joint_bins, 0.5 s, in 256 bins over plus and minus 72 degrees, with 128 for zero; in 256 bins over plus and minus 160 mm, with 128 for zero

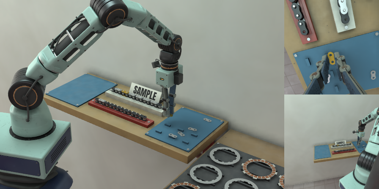R joints 70 43 35 95 -30 51 -91, 399 -377 945, 0 -1 -100, 92 -38 0, 16. Torso joints 398. Base. Camera -1154 -693 1846, 85 23 -47, 26 -97 0

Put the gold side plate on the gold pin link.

110 114 130 151 131 118 154 24 128 128 128 128
